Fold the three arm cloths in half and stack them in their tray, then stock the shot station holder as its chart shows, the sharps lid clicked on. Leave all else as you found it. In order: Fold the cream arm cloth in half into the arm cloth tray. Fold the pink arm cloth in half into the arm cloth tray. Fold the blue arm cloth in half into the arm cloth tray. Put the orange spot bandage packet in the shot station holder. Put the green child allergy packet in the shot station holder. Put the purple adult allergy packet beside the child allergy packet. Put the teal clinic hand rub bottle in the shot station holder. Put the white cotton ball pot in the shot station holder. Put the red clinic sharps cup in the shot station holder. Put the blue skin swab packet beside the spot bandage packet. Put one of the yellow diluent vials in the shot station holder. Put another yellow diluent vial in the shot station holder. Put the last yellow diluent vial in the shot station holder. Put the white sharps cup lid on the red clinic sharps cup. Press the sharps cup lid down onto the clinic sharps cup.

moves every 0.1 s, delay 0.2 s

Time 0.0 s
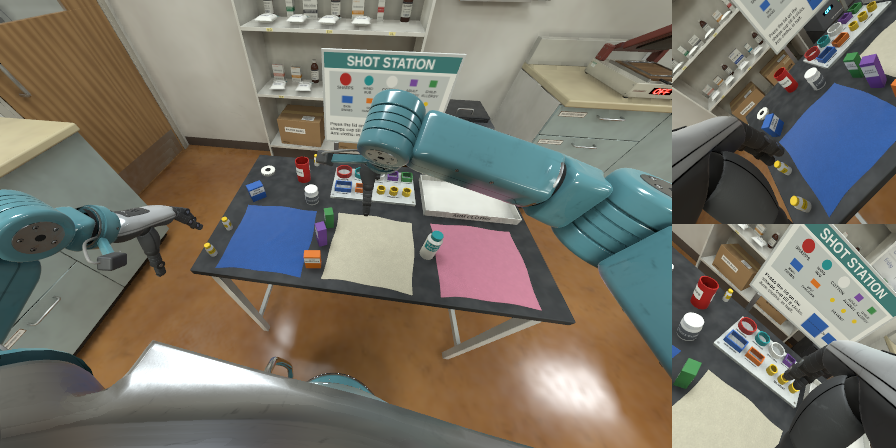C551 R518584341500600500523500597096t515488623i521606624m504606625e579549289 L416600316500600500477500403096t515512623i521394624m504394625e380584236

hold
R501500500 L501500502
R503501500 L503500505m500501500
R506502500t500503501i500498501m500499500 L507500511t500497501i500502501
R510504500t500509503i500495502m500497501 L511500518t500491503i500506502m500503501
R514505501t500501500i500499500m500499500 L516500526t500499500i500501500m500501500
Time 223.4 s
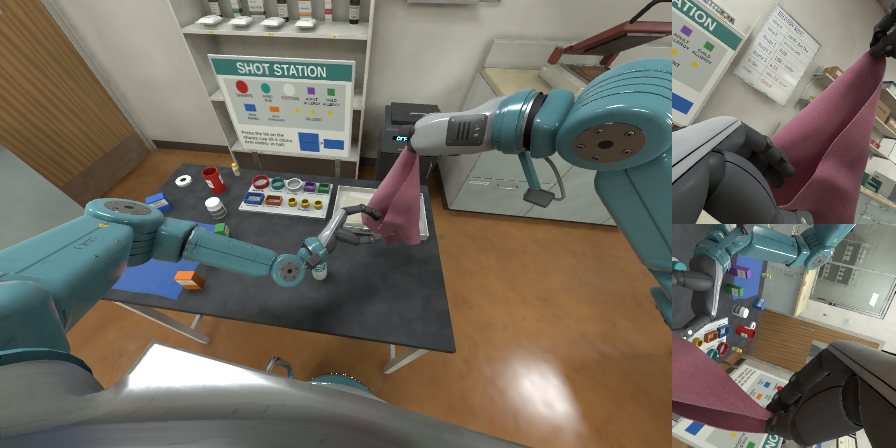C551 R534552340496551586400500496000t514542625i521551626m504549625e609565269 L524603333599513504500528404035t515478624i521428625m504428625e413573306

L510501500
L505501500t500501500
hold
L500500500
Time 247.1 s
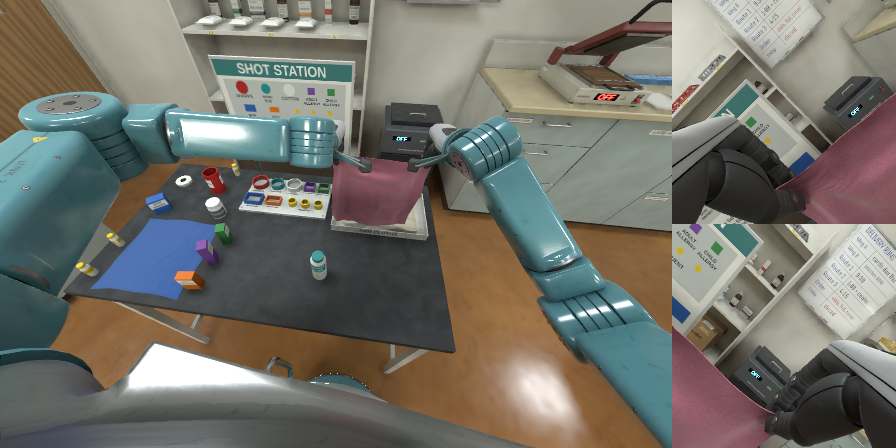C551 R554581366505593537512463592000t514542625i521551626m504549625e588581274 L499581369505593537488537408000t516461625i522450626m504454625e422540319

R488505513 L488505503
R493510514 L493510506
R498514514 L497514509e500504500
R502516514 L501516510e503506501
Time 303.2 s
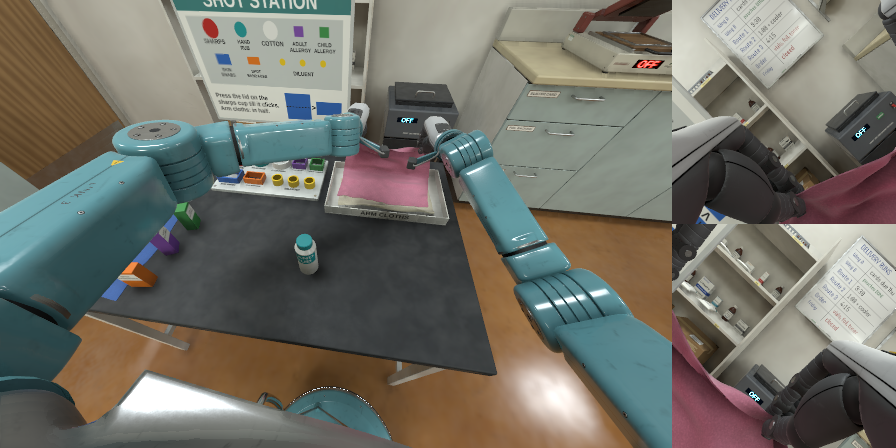C551 R560590389504583556506444583000t515537625i521550626m504549625e579580274 L517585396512583554483555418000t514464625i521455624m504454625e442549315

R501510504 L500511505502500500500
R501508502 L500508503
R500506501 L500506502
R500504501 L501504501
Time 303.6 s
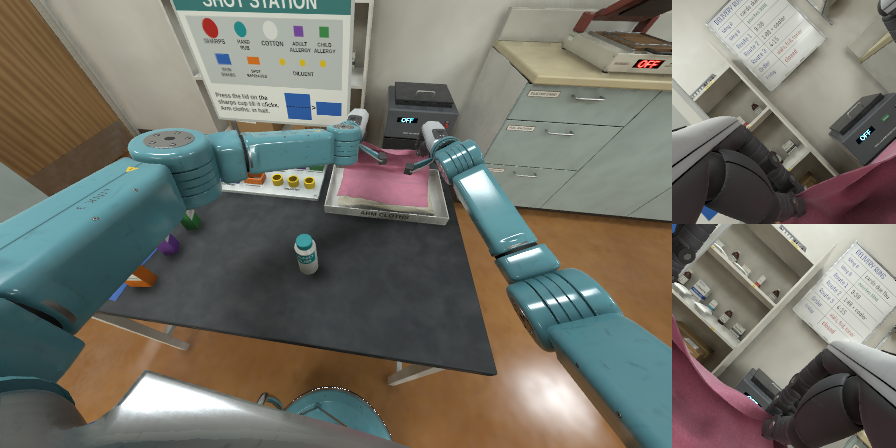C551 R561593391503581559506441581000t515537625i521550626m504549625e577580274 L518589399512581557483559421000t514464625i521455624m504454625e445552315

hold
L500501500
R500500500
hold
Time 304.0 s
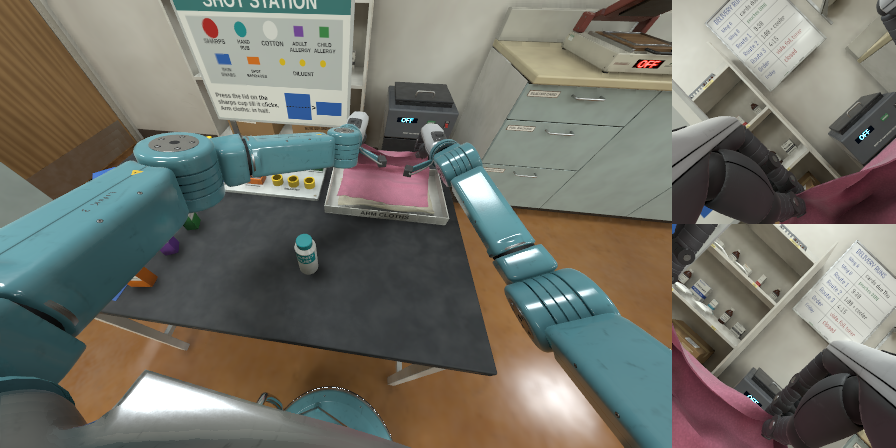C551 R561595392503581559506441581000t515537625i521550626m504549625e576580274 L518591399512581557483559421000t514464625i521455624m504454625e446553315

hold
R500500499 L500500499
R500500497 L500500497
R500500495 L499500494
R499500493 L499500491
R498499491 L498501489
R498499488 L498501487
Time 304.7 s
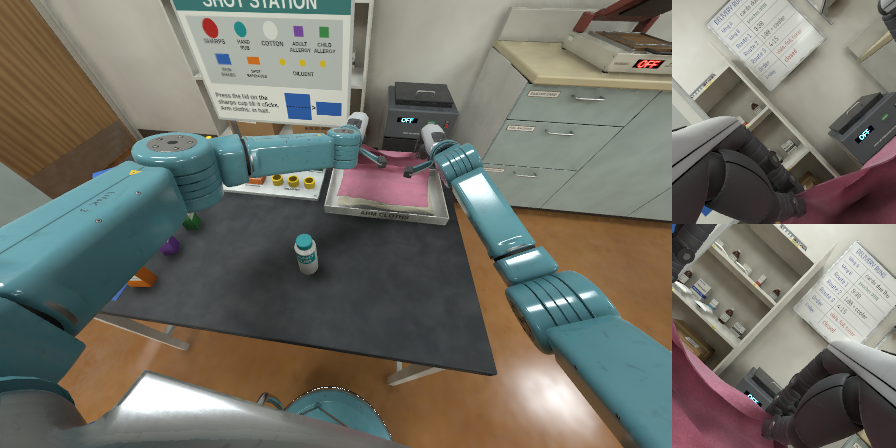C551 R561595391503581559506441581000t515537625i521550626m504549625e577581273 L518591398512581557483559421000t514464625i521455624m504454625e445553315

R498501486 L498502484
R498503484 L497504481e489500500
R498504483 L497506481499500500500
R498505483499500500500 L497507481
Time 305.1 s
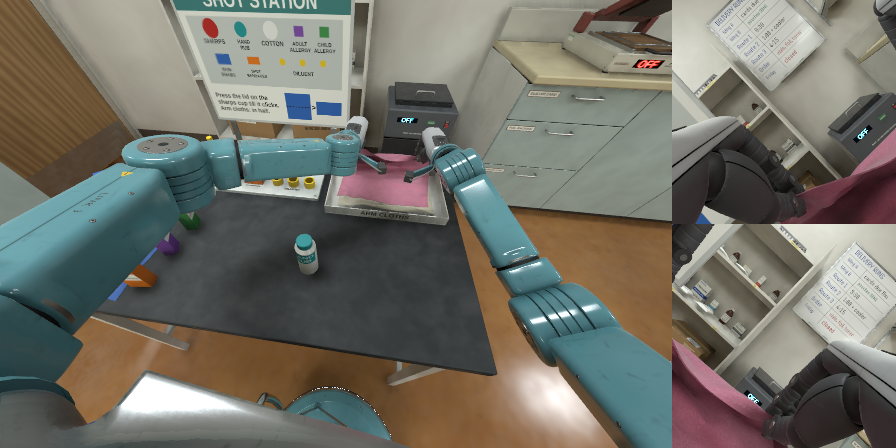C551 R560595386503581559506441581000t515537625i521550626m504549625e579585270 L517591392512581557483559421000t514464625i521455624m504454625e441554315

R498506483e508508489 L497509481499500500500
R497506484499500500500 L498510481499500500500
R498507484498500500500 L498510482498500500500
R498507484 L498510482498500501500
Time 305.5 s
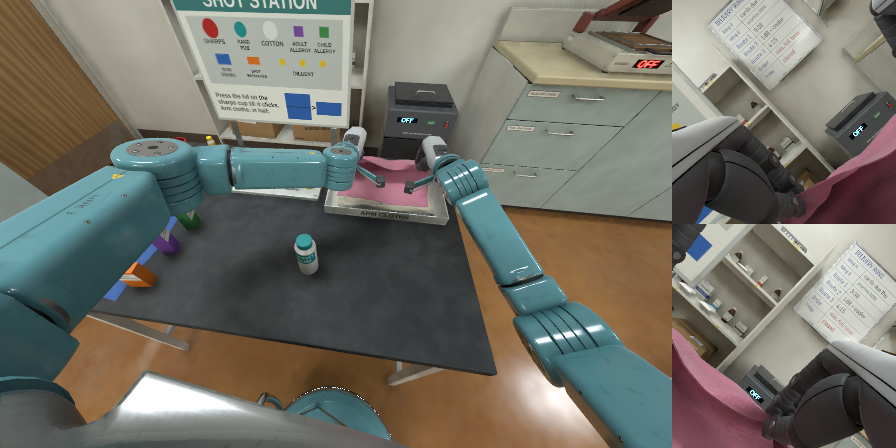C551 R559597379503581558506442581000t515537625i521550626m504549625e581590265 L515594384512581557483558420000t514464625i521455624m504454625e437555314

R498508484498500500500 L497511482498500501500
R498508484498500500500 L497512482e495504499
R498509485498500500500 L498511484498500500500
R498509486497500500500 L498511485497500500500
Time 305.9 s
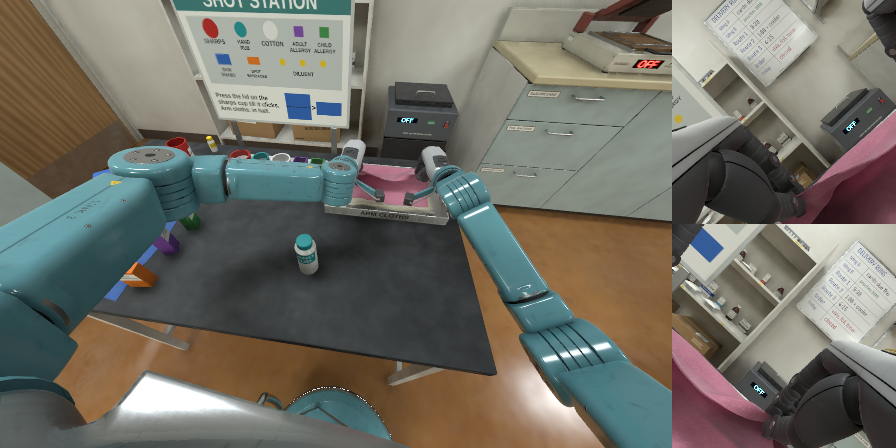C551 R558600372504583556506444582000t515537625i521550626m504549625e583593260 L515598376512583555483556419000t514464625i521455624m504454625e434558314

R499508488497500500500 L499511486497500501500
R498508490497500500500 L499510488497500501500
R499507492497500500500 L499508491497500501500
R499506494 L499506493
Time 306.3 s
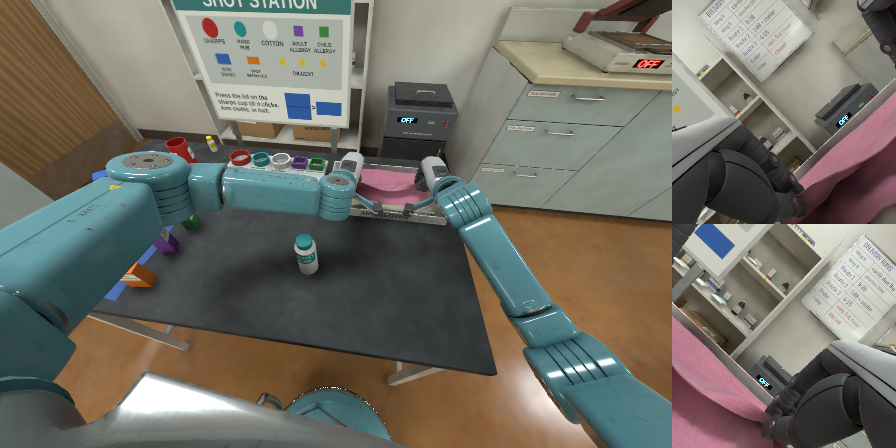C551 R557603366504585553506447584000t515537625i521550626m504549625e584596256 L513603370511585552483553417000t514464625i521455624m504454625e433560313

R499504496499500500500 L499504495499500500500
R499503497499500500500 L499503497499500500500
hold
hold
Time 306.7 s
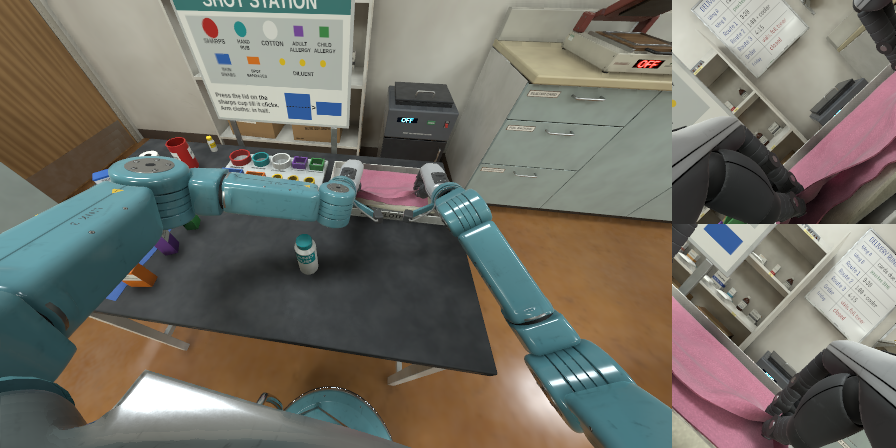C551 R557606363504586551506449586000t515537625i521550626m504549625e585597254 L513606366511586550482551416000t514464625i521455624m504454625e432561312

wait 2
R500500500499500500500 L500501499499500500500
R500501498498500501500 L500501499498500501500
R500502497497500501500 L500501499497500501500
R500502497497500500500 L500501499497500500500
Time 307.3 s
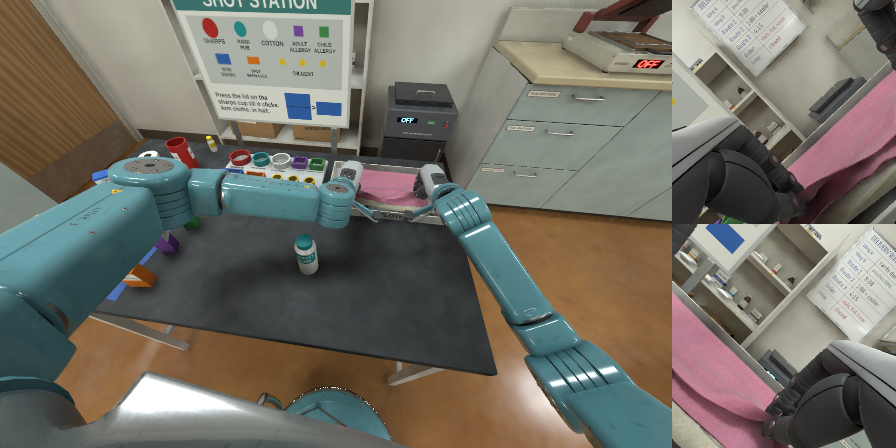C551 R557606363504587550506450586000t515537625i521550626m504549625e585597254 L513606366510587549482550415000t514464625i521455624m504454625e432561312

R500502497496500500500 L500501499496500500500
R499502497496500500500 L500501500496500501500
R499501497497500500500 L500501500497500501500
R499501498498500500500
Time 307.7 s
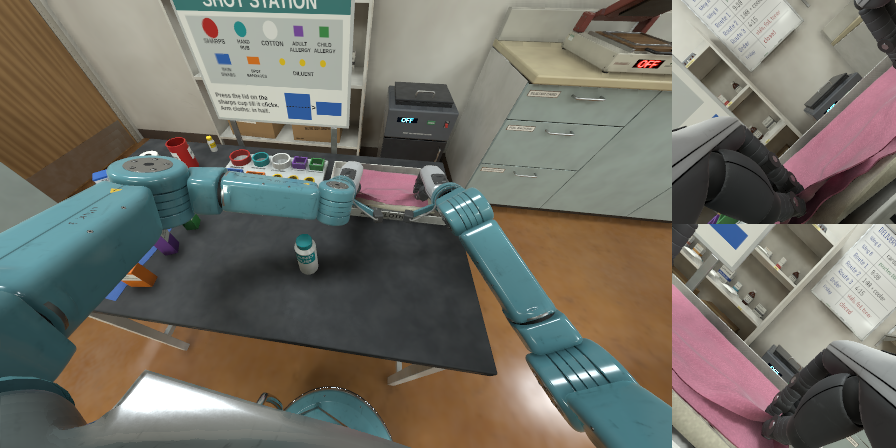C551 R557607361503588547506453588000t515537625i521550626m504549625e585597255 L513607365510589545482546413000t514464625i521455624m504454625e432561313

Ri500491497m500496498 L500501500499500500500i499505498m500503498
R500500499t501509497i500497499m500501499 Lt502491497i500499500m500497499
Rt500499499i500510501m500510500 L500500500t501501499i500488502m500487501
Rt500492499i500514500m500513500 Lt501508499i500482502m500484500
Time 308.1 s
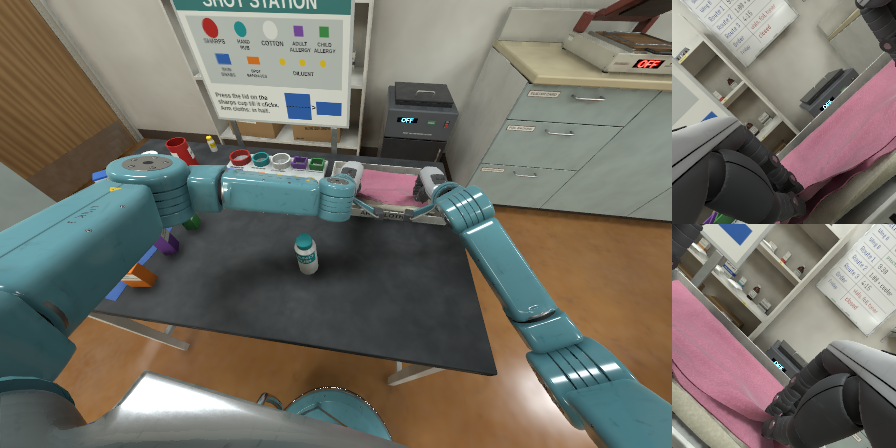C551 R556608360503590543506457590000t515537625i521550626m504549625e585596255 L513607365509590542481543411000t514464625i521454624m504454625e432560313

Rt500489499i500517500m500515500 Lt502509499i500481501m500487500
Rt500492500i500509499m500509500 Li500489499m500491500
Lt500503500i500494499
hold
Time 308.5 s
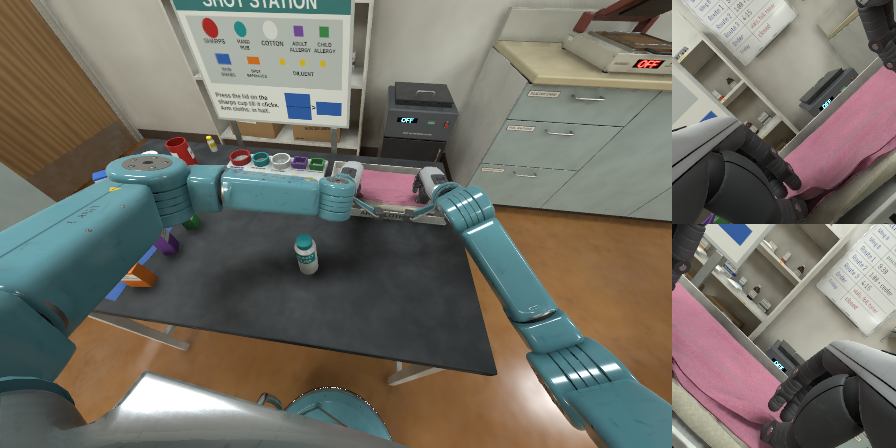C551 R556608360503590543506457590016t515531624i521563626m504562625e585596255 L513607365509591542481542411015t515469624i521440626m504439625e432560313

Ri500499500 Li500499500
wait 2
R500498500499500500500 L500498499499500500500
R500496499498500500500i500501500 L500496499498500501500
R500492499497500500500 L500492499497500501500e500490503
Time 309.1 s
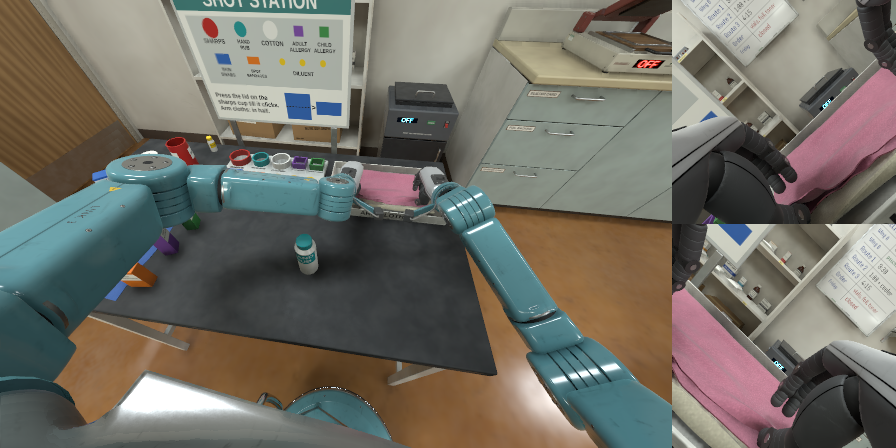C551 R556608360503590543506457590023t515528624i521566625m504566625e585596255 L513607365509591542481543411023t515472624i521434626m504434625e432560313

R500488498495500501500t500499500m500501500 L499488498495500501500t500501500i500499500m500499500
R500483496494500501500 L498484496494500501500
R500479494493500500500t500498500i500502500m500502500 L498480495493500501500t500502500i500498500m500498500
R501475492491499500500 L497475493492500502500t500502500
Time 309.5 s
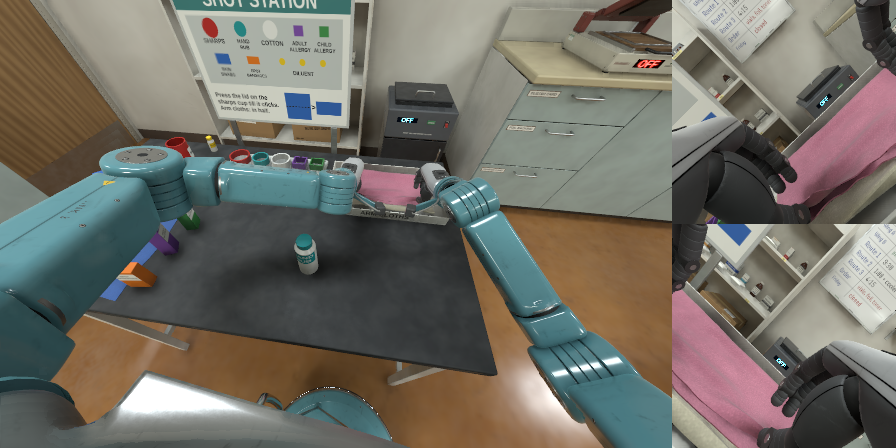C551 R554603362502592539505461592023t515528624i521566625m504566625e585593260 L510603367508592538482538409023t515472624i521434626m504434625e430555315

R501471489490499501500t500497500i500503500m500503500e506481516 L495472491490501502500t500503500i500498500m500498500
R502470487490500501500m500502500 L494470489490501502500i500498500m500498500
R502470485491500500500t500497500i500502500m500502500 L493470488491500502500t500502500i500498500m500498500e494477501
R502474486492499500500 L493474488492501502500t500502500i500498500m500498500
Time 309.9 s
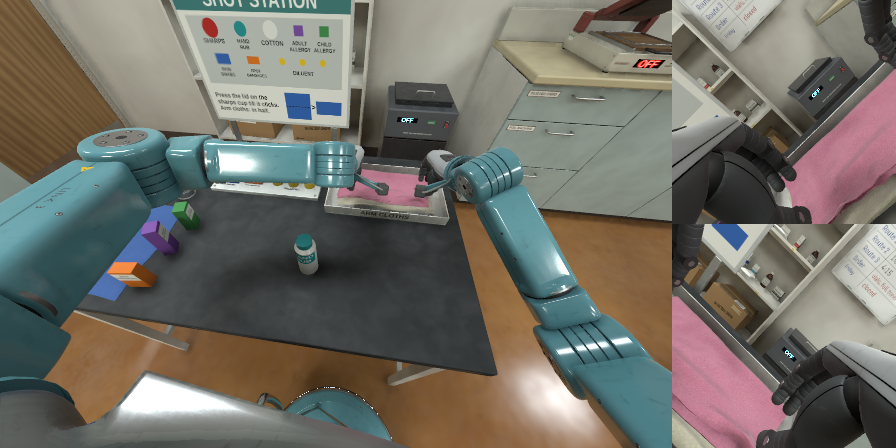C551 R554593358501596527505473596028t515525624i521569625m504569625e586587266 L509593363506596526481527406028t515475624i521432626m504432625e428549316

R502477488493499501500t500498500i500502500m500502500 L494477490493501502500t500502500i500498500m500498500
R501482491494500501500 L495482492494500501500
R501485493495500500500 L496485495496500501500
R501490495 L497490496497500501500t500501500
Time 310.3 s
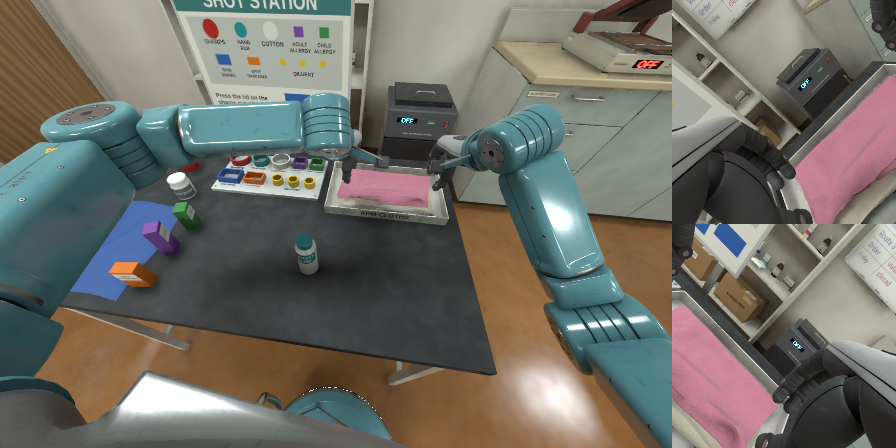C551 R557584349500599516505484599033t515523624i521571625m504571625e589582268 L508584356504599515478515404033t515477624i521429626m504429625e428543315

R500494497498500500500 L499494498
R500498499 L500498499
R500499500
hold
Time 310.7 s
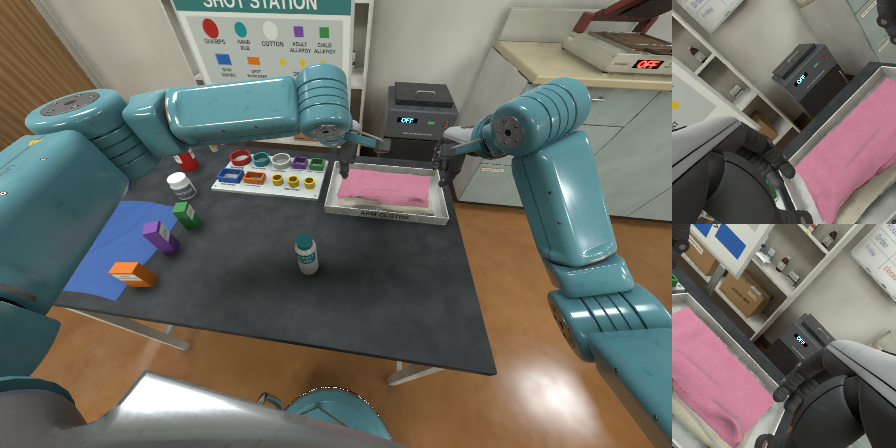C551 R558579347500599511505489599034t515522624i521572625m504572625e589579270 L507579354503599511478511403034t515478624i521428626m504428625e427540315

L500500500
hold
R500498500 L500498500
R500493500e498494499 L500493500e501504498
R500485499e495487497 L500485499e502504495
R499479499501500500500e494480495 L499479499e503500493
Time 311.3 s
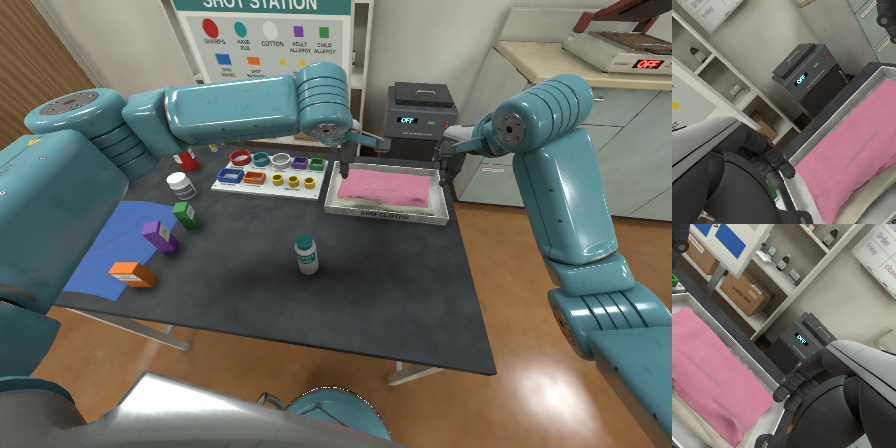C551 R558579347500599511506489599034t515522624i521572625m504572625e588579270 L507579354502599510478511403035t515478624i521428626m504428625e427540315

R500475499e494476496 L499474499e504495492
R500472500e494474497 L500472500e505492492
R500475500e494475497 L501475500e505490492
R500478500e495477496 L500479500501500500500e504488492
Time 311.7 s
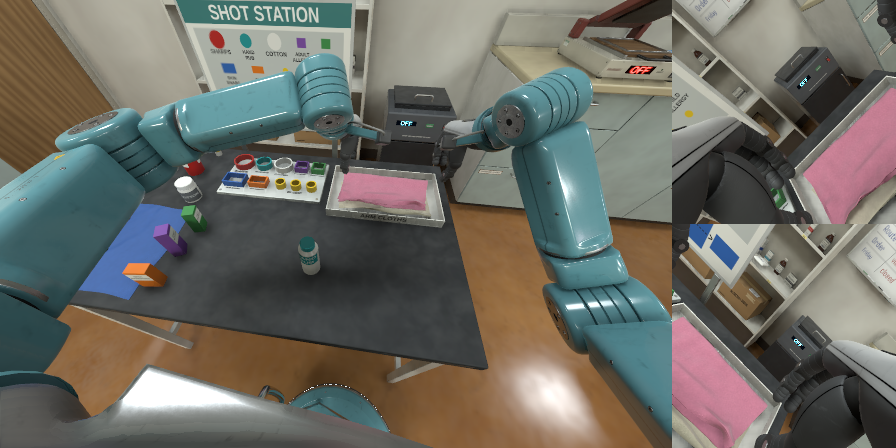C550 R557573347500599512504488599034t515522624i521572625m504572625e587574270 L506573353502599511479511403035t515478624i521428626m504428625e429542311

R500480500e496478495 L500480500e503488493
R500479500e496477496 L500479500e504487493
R500479500e496477496 L500479500e504487493
R500480500e496477496 L500480500e504487493
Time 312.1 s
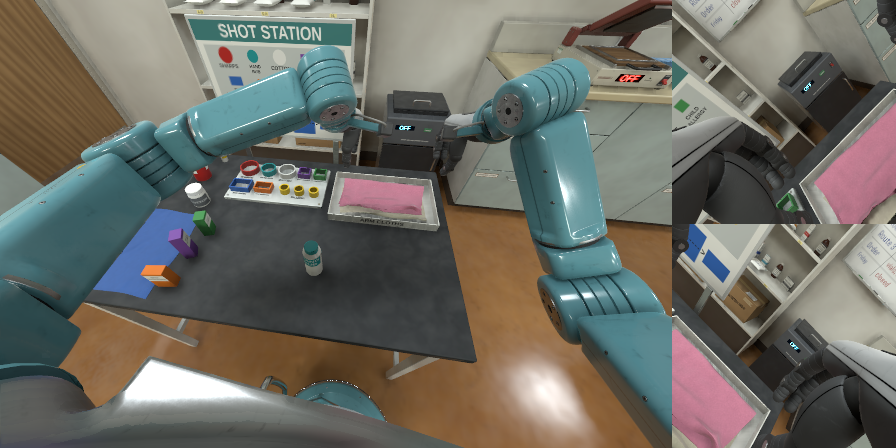C551 R559574355500599512505488599034t515522624i521572625m504572625e586574276 L508574362503599511478511403035t515478624i521428626m504428625e432549318

R500481500e496478496 L500481500e505487493
R500481500e495478496 L500480501e505487493
R500480500e495477496 L500480500499500500500e506487493
R500480501e495476496 L500480500e506487493
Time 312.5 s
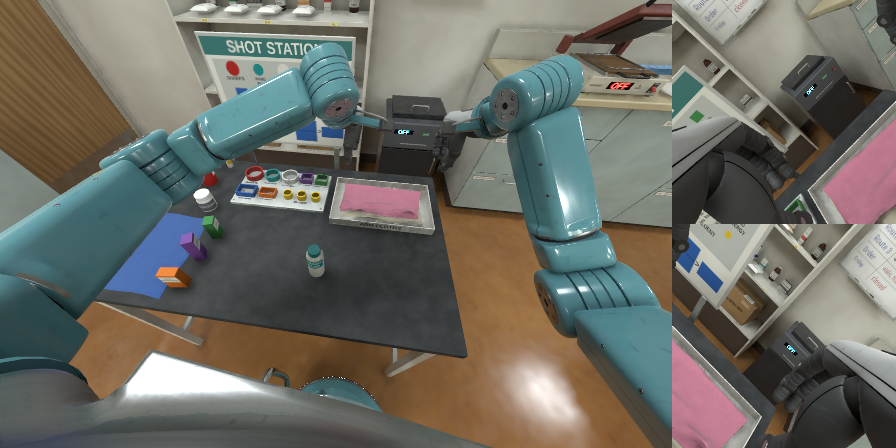C551 R559573358500599511506489599034t515522624i521572625m504572625e584573278 L509573365503599511478512403035t515478624i521428626m504428625e434551318

R500482501e495478496 L500482500e506489492
R500486501e495481495 L500487501e506493491
R500493500499500500500e495489497 Le507500493
hold
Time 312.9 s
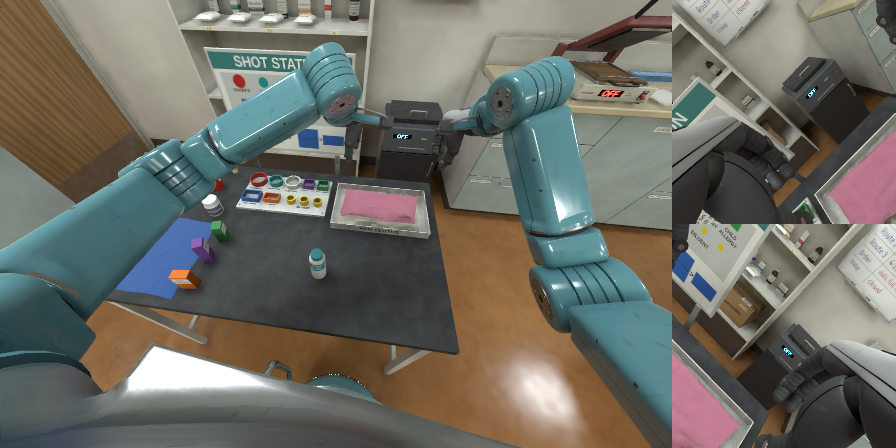C551 R563573358500599512505488599034t515522624i521572625m504572625e586571276 L512573365503599510478511403035t515478624i521428626m504428625e440553315

hold
hold
hold
R500499500
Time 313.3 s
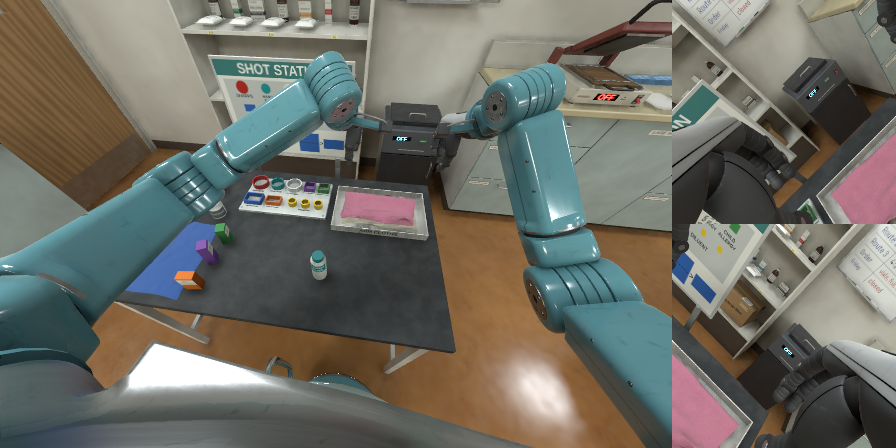C551 R560578364500599510505490599034t515522624i521572625m504572625e582575281 L509579371502599510479510403035t515478624i521428626m504428625e439561318

hold
B499504500
B498510500
B497517500
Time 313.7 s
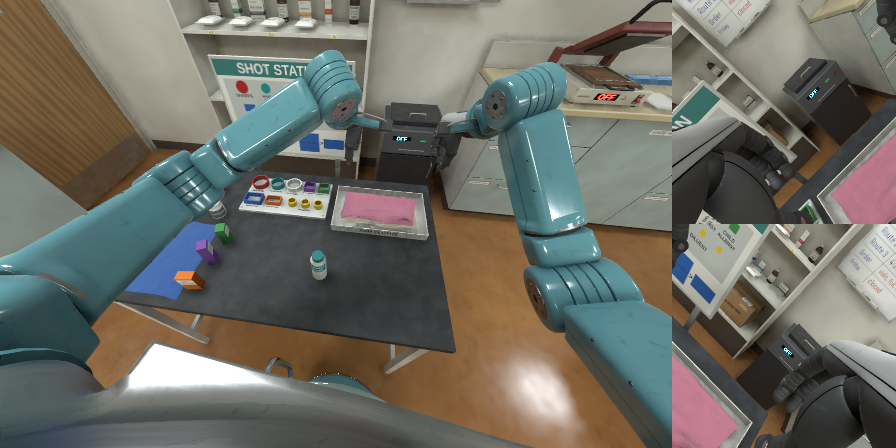C551 R560578364500599511505489599034t515522624i521572625m504572625e582575281 L509578371503599510478511403035t515478624i521428626m504428625e439560318

B496525500
B495532501
B493538501
B492543501
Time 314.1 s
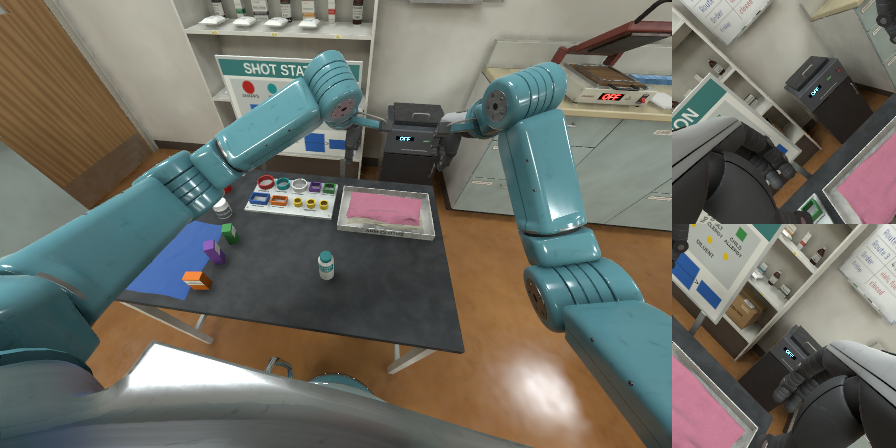C551 R561579365500599511506489599034t515522624i521572625m504572625e580576282 L510579373503599510477511403035t515478624i521428626m504428625e438562321

B491549500
B491554500
B490558501
B489562501
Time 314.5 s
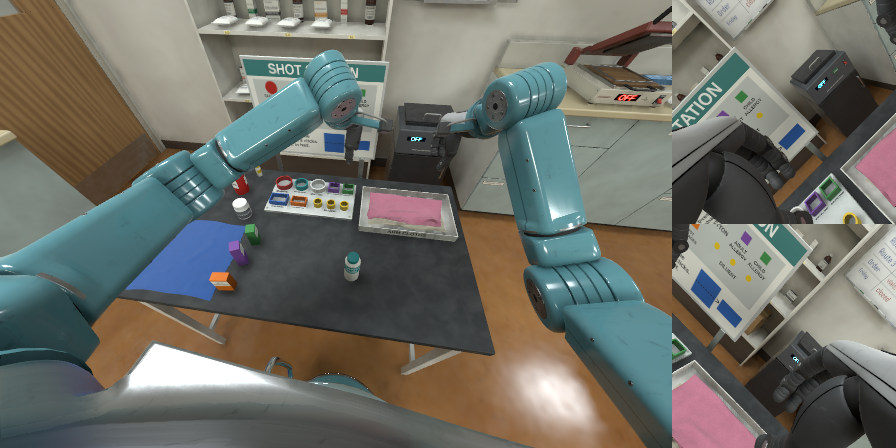C551 R560582366500599511505489599034t515522624i521572625m504572625e582579283 L510582372502599510479511403035t515478624i521428626m504428625e439565319

B488565501
B488567501
B488569501
B488570501
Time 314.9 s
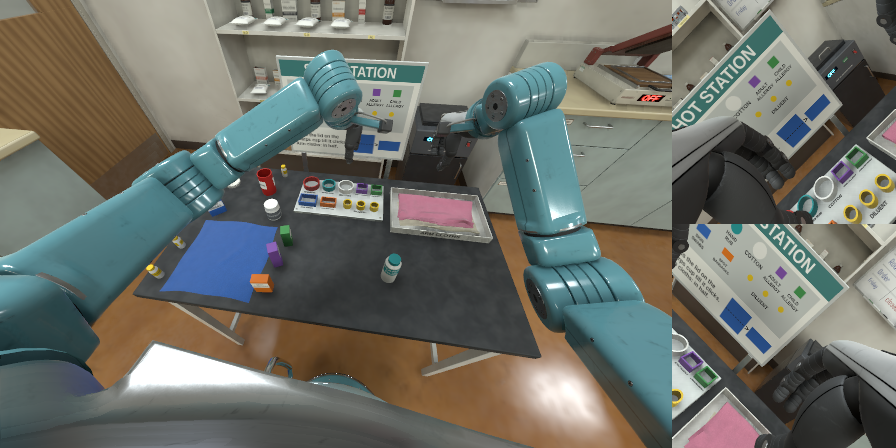C551 R556578362500599511505489599034t515522624i521572625m504572625e578575279 L505578368503599510478511403035t515478624i521428626m504428625e435561316

R500500500 B487570501
B487569501
B488568501
B489566500
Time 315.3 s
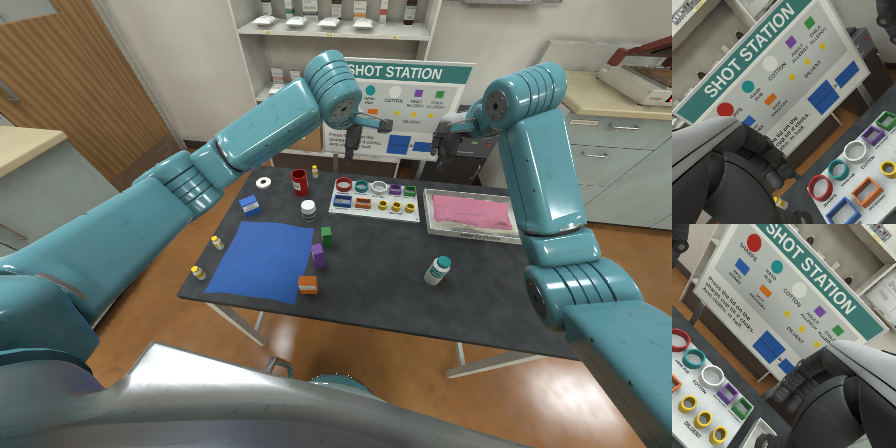C551 R558580365500599511505489599034t515522624i521572625m504572625e580577282 L507580372503599510478511403035t515478624i521428626m504428625e437562319

B489564500
B489560501
B490556501
B491551501
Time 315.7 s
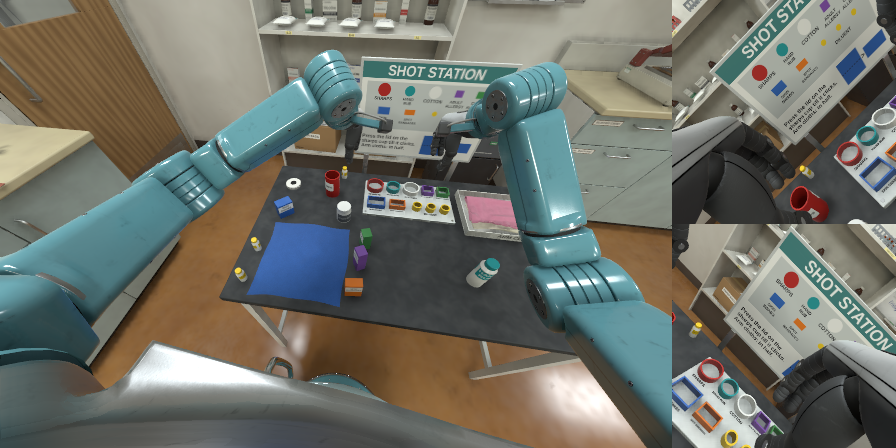C551 R558578362500599511506489599034t515522624i521572625m504572625e580575278 L508578369503599510478511403035t515478624i521428626m504428625e437561316

B492546501
B493540500
B494534500
B495527500
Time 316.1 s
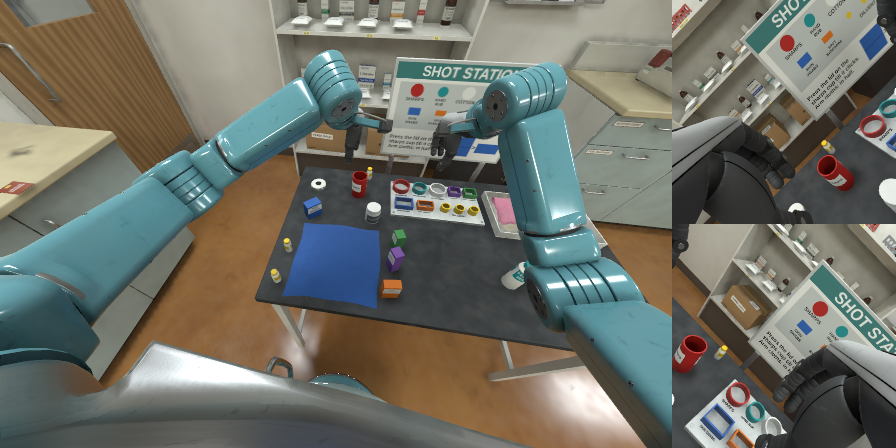C551 R560579363500599511504489599034t515522624i521572625m504572625e580576280 L509579370503599510479511403035t515478624i521428626m504428625e437561316

B496521501
B497514500
hold
hold
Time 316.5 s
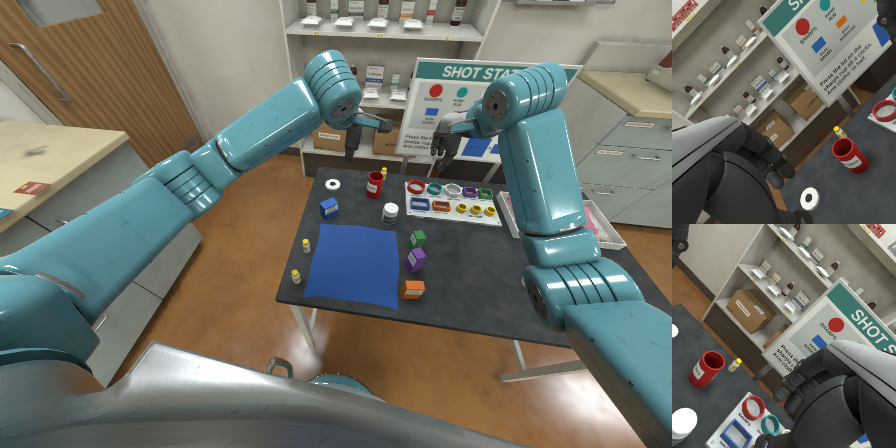C551 R559577363500599511506489599034t515522624i521572625m504572625e580574279 L509577370503599510478511403035t515478624i521428626m504428625e437560317

hold
hold
hold
hold
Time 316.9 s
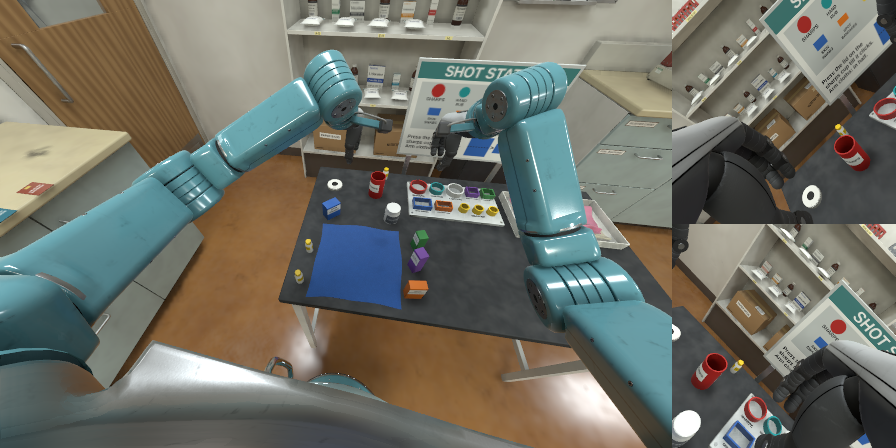C552 R559579364500599511505489599034t515522624i521572625m504572625e580576281 L508579371503599510478511403035t515478624i521428626m504428625e437561318

hold
R499503498 L499503498
R497506496e505502497 L498506496
R495512493499501500500e509503494 L496512493499499500500
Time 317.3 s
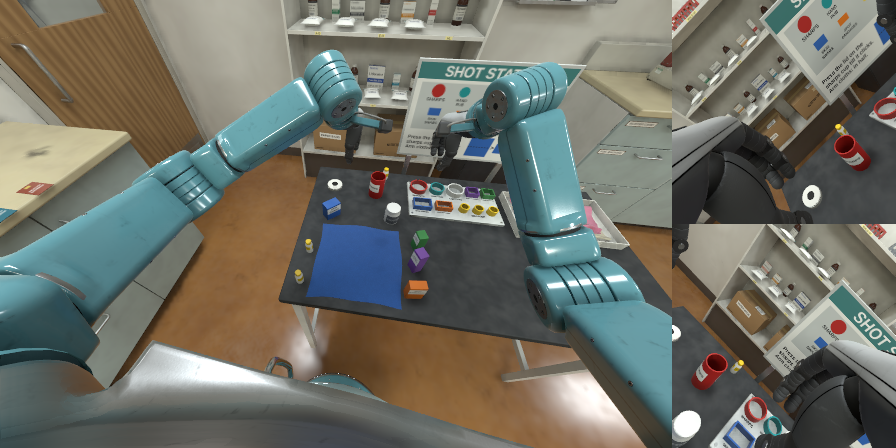C552 R558579364500599511505489599034t515522624i521572625m504572625e580576281 L508579371503599510478511403035t515478624i521428626m504428625e437561318

R494517490t500499500i500501500m500501500e507508492 L494517490t500501500i500499500m500499500
R491524486498501500500 L491524486498499501500
R488528483498501500500 L490528483498499501500
R485533480498502500500t500499500 L488533480498498500500
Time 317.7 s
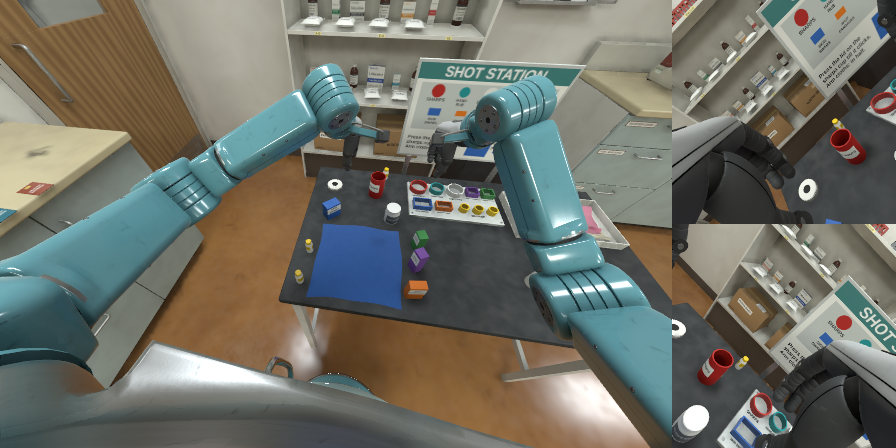C552 R557584361500600510506490599035t515522624i521572625m504572625e583578279 L506584368503600510479510403035t515478624i521428626m504428625e435565317

R484537477497502500500 L487537477498498500500i500499500m500499500
R484539476497502501500 L486539476497498501500
R484540476497502501500t500499500i500501500m500501500 L486539476497498501500t500501500
R484540477498502500500 L487540476497498501500e482517485
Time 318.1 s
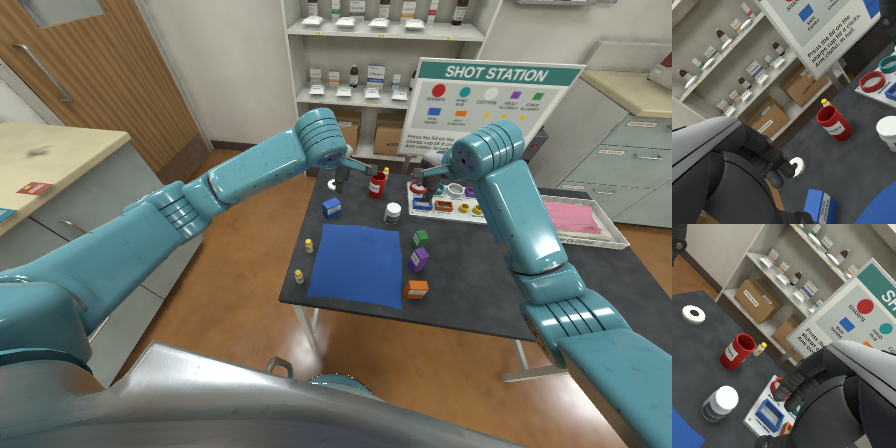C552 R552595354501600507508493599036t515521624i521573625m504573625e581587272 L502595361502600507481508402036t515479624i521427626m504427625e428573313

R484539477497502500500t500499500 L486540476497498501500m500499500
R484539476497502500500 L486539477497498500500
R485540477498502500500 L487539478498498500500
R488542482498501500500 L490541482498499501500
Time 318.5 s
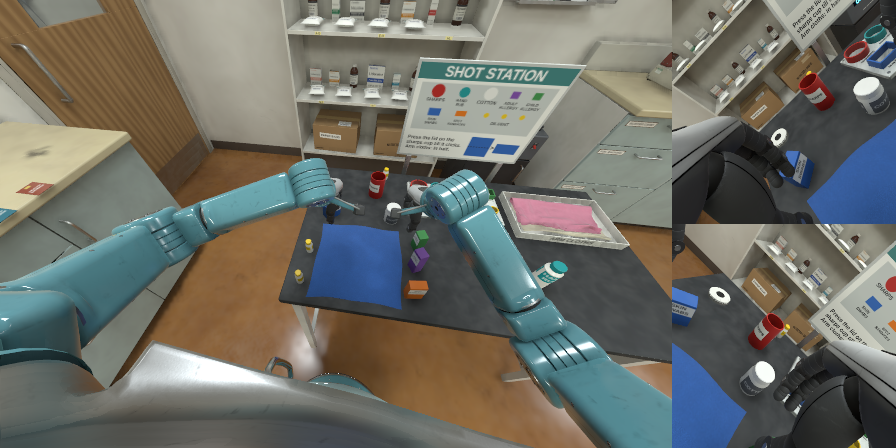C552 R544614343500600503512497599038t515520624i521574625m504574625e579597263 L495614350500600503484503401038t515479624i521427626m504426626e421581306

R491543487498501500500 L493543487
R495542493e499508486 L496542494499499500500
R498538498 L498539498
R501532500 L500532499500500500500e502507494
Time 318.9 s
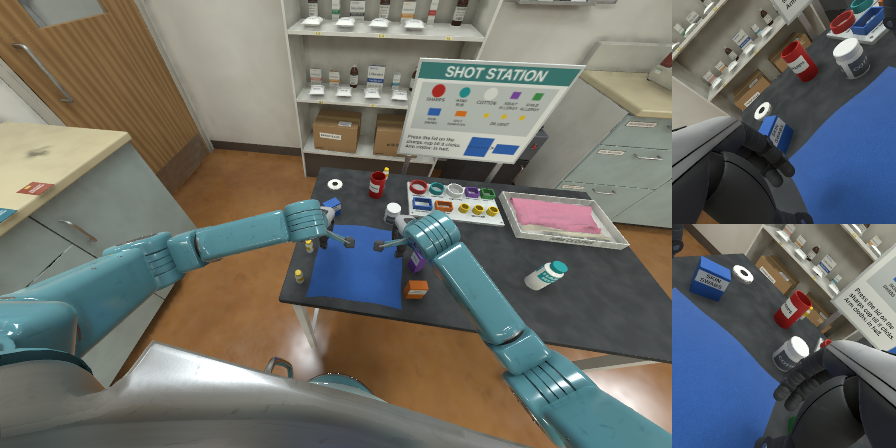C552 R540629336500600500513500599038t515520624i521574625m504574625e576603254 L491628343500600500485500401038t515480624i521427626m504426626e416588299

R500526500 L500525500
R500517500 L500517500
R500510500 L500511500
R500505500 L501505500
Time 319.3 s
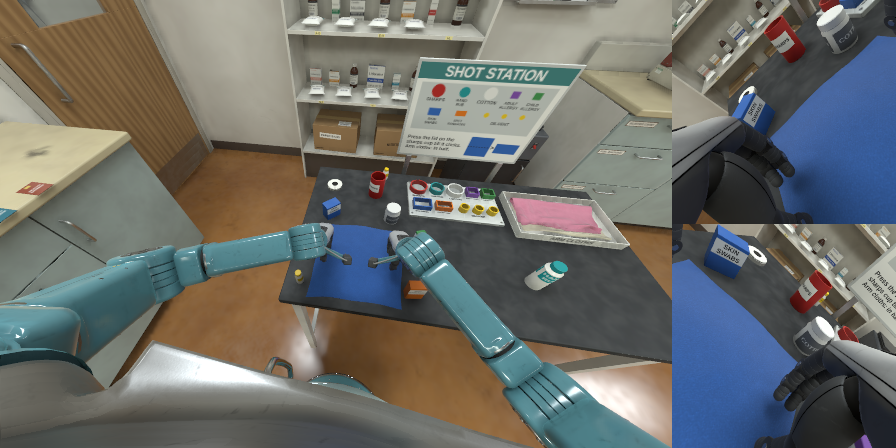C552 R538644334500600500514500599038t515520624i521574625m504574625e576605250 L490644341500600500486500401038t515480624i521427626m504426626e416591295

hold
hold
hold
L500500500
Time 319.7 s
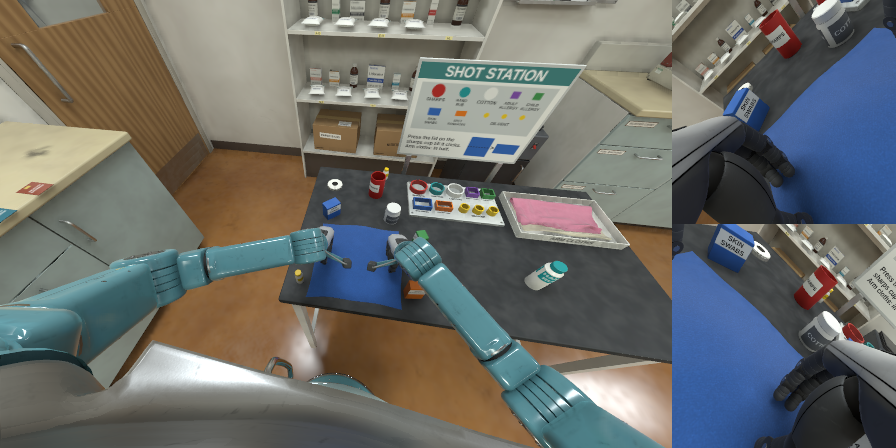C552 R538648334500600500514500599038t515520624i521574625m504574625e575606249 L491648341500600500486500401038t515480624i521427626m504426626e417592295

R500501500 L500502500
R500503500 L500503500
R500503500 L500504500
R500503500 L500504500
R500503500 L500503500
R500503500 L500504500
